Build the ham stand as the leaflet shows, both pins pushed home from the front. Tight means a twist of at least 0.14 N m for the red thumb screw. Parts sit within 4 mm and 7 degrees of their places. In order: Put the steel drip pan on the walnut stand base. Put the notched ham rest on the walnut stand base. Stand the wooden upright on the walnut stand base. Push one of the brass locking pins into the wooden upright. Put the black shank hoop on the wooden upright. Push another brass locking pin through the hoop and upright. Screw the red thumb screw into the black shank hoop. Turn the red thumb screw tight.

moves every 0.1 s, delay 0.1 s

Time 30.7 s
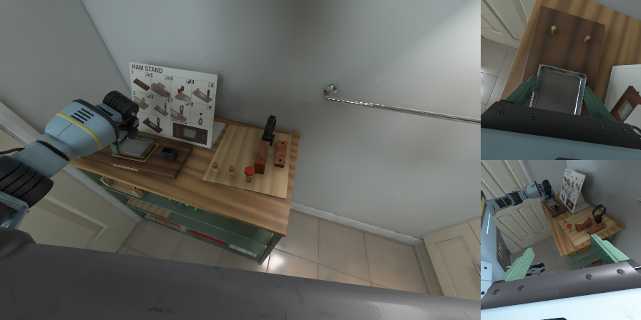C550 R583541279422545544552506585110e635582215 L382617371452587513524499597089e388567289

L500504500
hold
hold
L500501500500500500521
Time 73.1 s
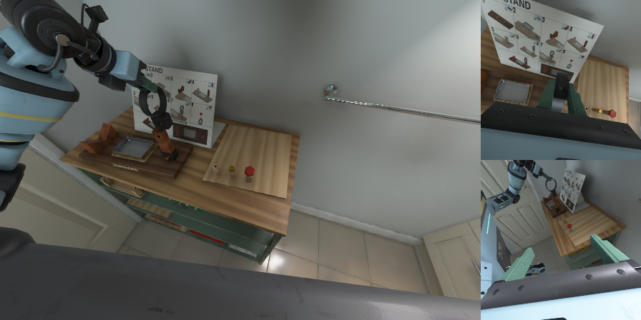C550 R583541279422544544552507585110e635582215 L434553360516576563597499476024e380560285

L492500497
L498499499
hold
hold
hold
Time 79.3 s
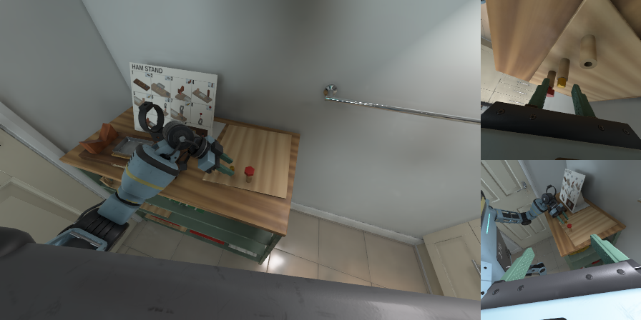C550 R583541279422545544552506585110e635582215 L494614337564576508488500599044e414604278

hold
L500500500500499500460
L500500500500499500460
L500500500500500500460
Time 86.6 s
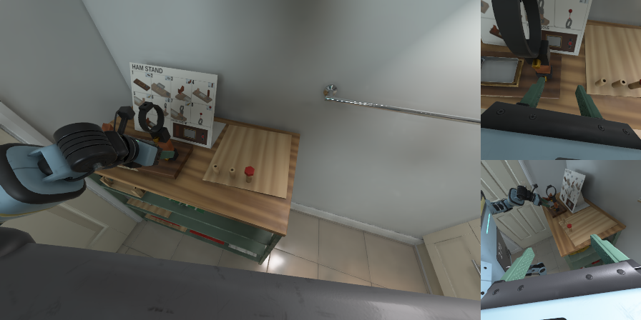C550 R583541279422545544552506585110e635582215 L442593337516575565592513462060e368574262

L547510487487515514500
L548509490487516513500
L548510491487516512500e547499542
L548510493487516511500e541484541
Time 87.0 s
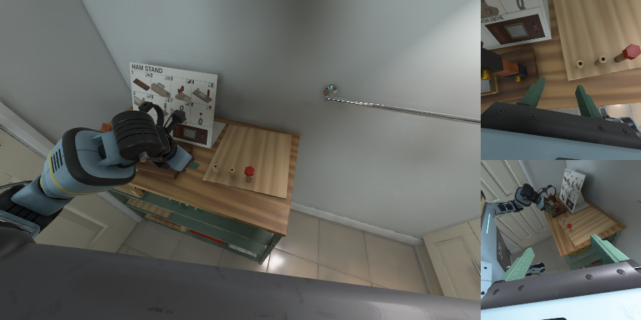C550 R583541279422545544552506585110e635582215 L463597331513588545576521439060e387580282

L548509495487516510500e539473539
L548509496487517509500e540470534
L548509498487517507500e544475528
L547508501487516506500e548486521
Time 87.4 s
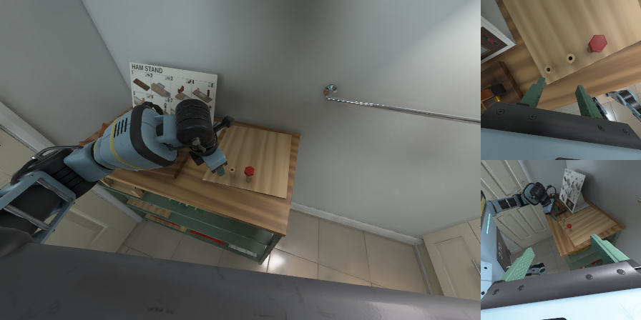C550 R583541279422545544552506585110e635582215 L485601329507597524554517418060e406571298

L546507504488516505500
L542506506489514504500
L535505507491511503500
L524504505494508502500
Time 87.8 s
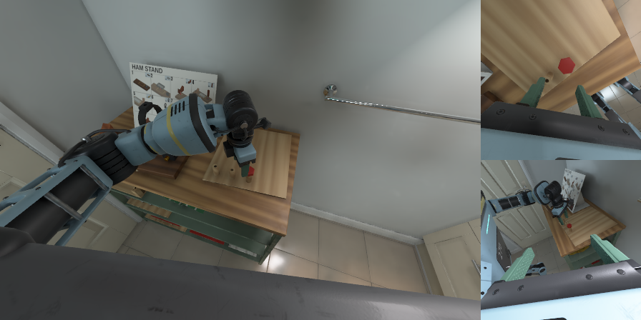C550 R583541279422545544552507585110e635582215 L504604331502600505533504406060e428566306

L515502504496505500500
L507501503
hold
hold
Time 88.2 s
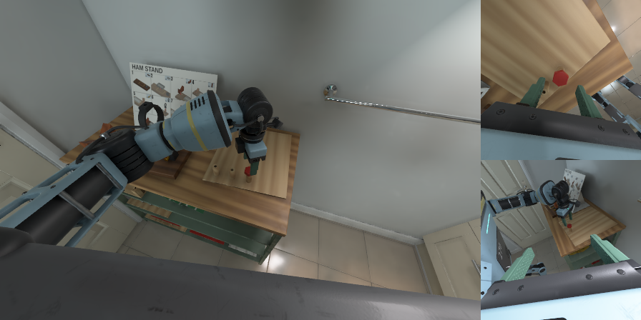C550 R583541279422545544552506585110e635582215 L510605332501600500527500404060e437564307

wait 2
L500503500500501500500
L500508501
L500514502
L501517501
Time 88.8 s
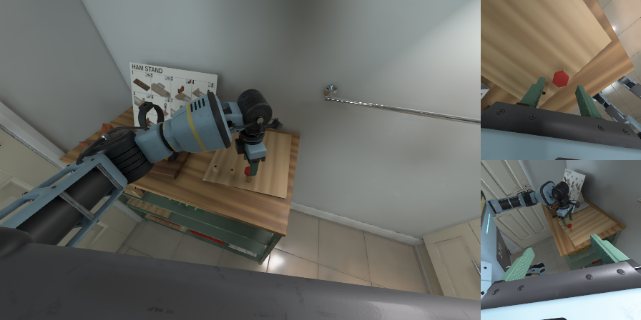C550 R583541279422545544552506585110e635582215 L510608333502600500527500404060e437566306

L501517500
L500515500
L499510500
L500505500
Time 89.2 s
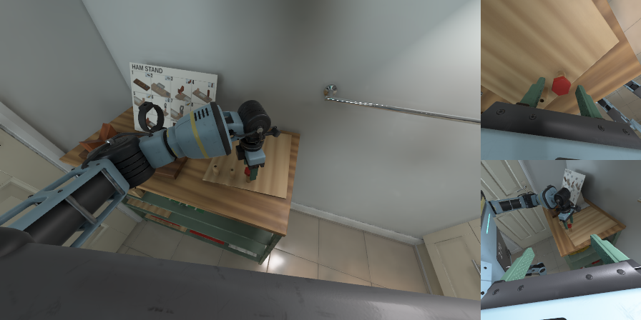C550 R583541279422545544552507585110e635582215 L510614333501600500526500404060e437568306

L500502500
hold
L500500500500500500460
L500500500500500500460
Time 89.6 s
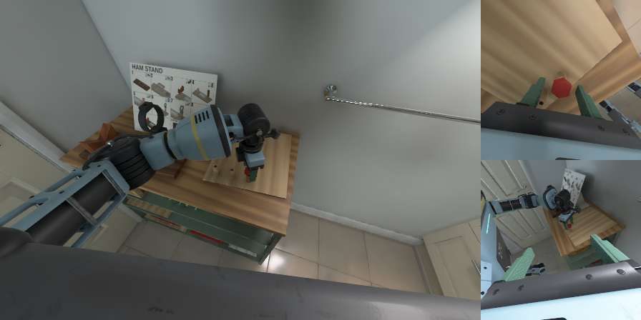C550 R583541279422545544552506585110e635582215 L510616333502600500527500404060e437569305

L500500500500500500460
L500500500500500500460
L500500500500500500468
hold
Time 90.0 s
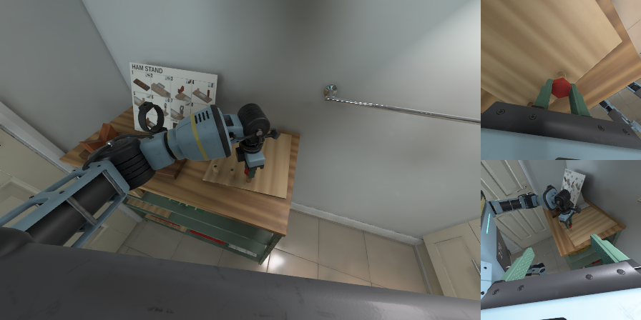C550 R583541279422545544552506585110e635582215 L510616333502600500527500404031e437569305

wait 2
L500495500
L500489500
L500480500
L500472501
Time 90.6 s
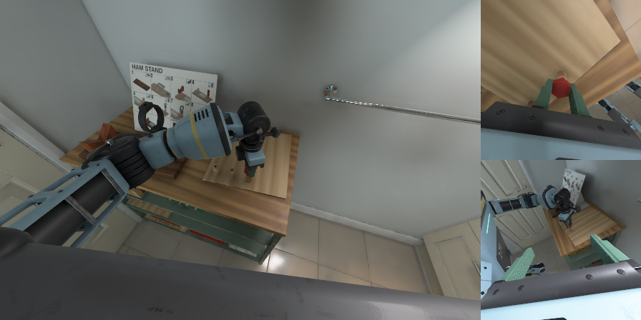C550 R583541279422545544552506585110e635582215 L510612333502600500526500404031e437567306

L497466502500496500500e497476507
L493464503500491500500e492466508
L485465505500482500500e486468506
L477468507500473500500e480471503
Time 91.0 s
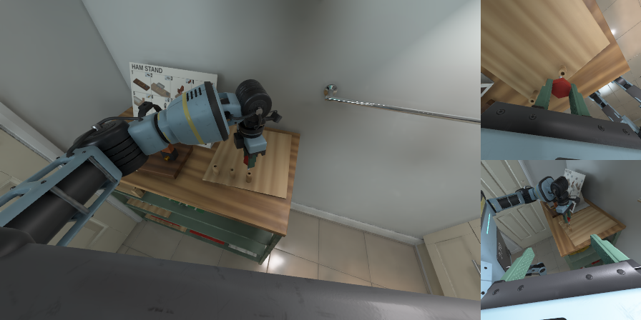C550 R583541279422544544552506585110e635582215 L508597334502600501536500407031e434554309

L470473509500465500500e475475501
L466475511500459500500e472475499
L464477511499456500500e471477497
L464475512499455500500e473481495
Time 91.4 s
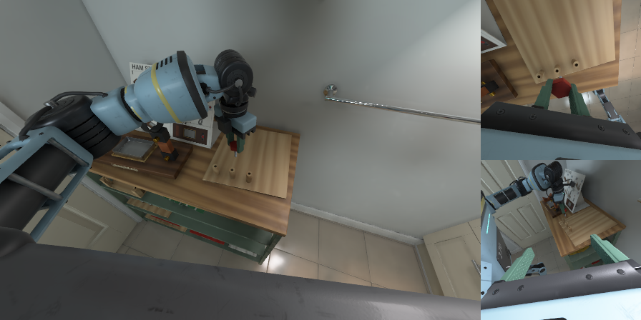C550 R583541279422545544552507585110e635582215 L494586338501600501580499440031e421543308

L464475512500456500500e475482494
L464475512500456500500e474478492
L464476511500456500500e477480492
L464476511499456500500e480485492
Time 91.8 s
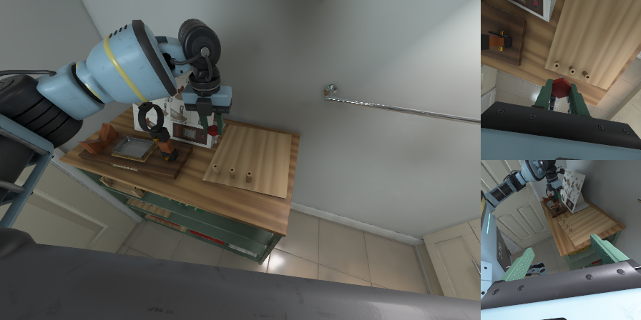C550 R583541279422544544552507585110e635582215 L478574343502600501600498504031e410535305

L464476512499456500500e482480491
L464476512500456500500e481478489
L464475511500455501500
L464476511500456501500e486482490
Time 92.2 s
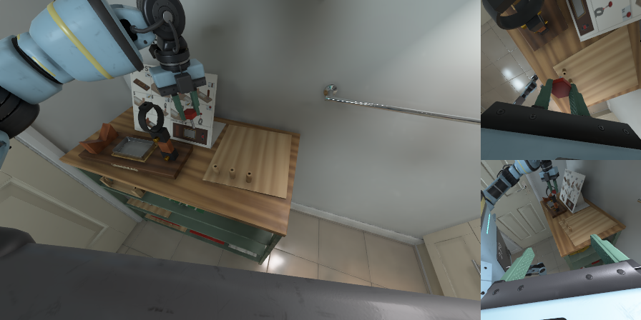C550 R583541279422544544552506585110e635582215 L464565348502600501581498559031e404529302

L464475512500456500500e488480489
L464476512500456500500e490483490
L464479512500456500500e491487491
L464484511500457501500e492485490
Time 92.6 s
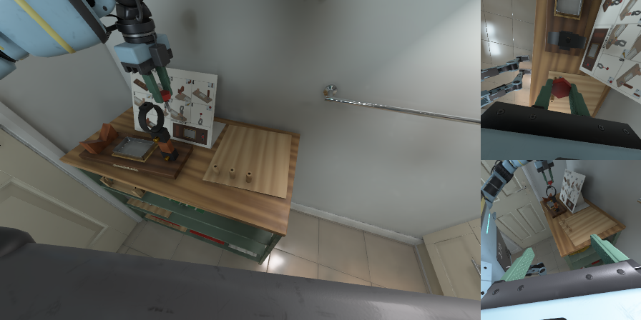C550 R583541279422544544552506585110e635582215 L448555353501600501525499597031e398521297

L468487510500461501500e494486491
L473495508500467500500
L481501506500476500500
L488503504500485500500
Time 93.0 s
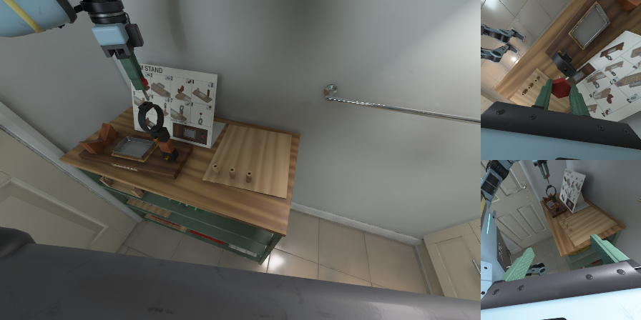C550 R583541279422545544552506585110e635582215 L433549358501600500463500593031e395516294

L495502502500493501500
hold
hold
L500500500
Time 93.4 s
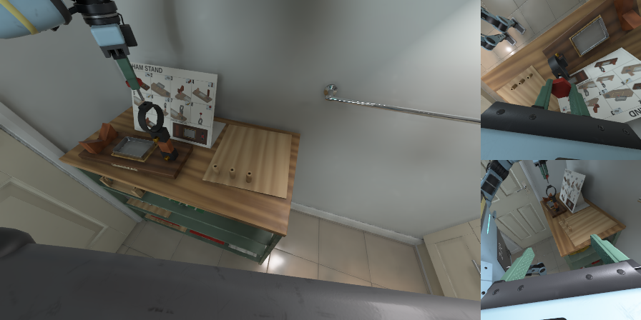C550 R583541279422545544552506585110e635582215 L431550359500600500454500589031e395516294

hold
L500500500500500499500
hold
hold
